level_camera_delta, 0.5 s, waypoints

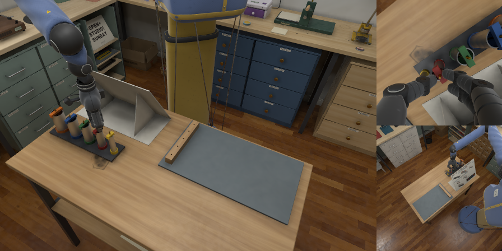R -332 715 734, 0 100 0, -44 0 90, 15, tips 0 -16 177, 15 15 178, -15 28 178. Base. Camera 853, 2 70 72, 100 -3 0

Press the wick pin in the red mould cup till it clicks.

R500500501500500500499t500500500i500500500m500500500 B500500500
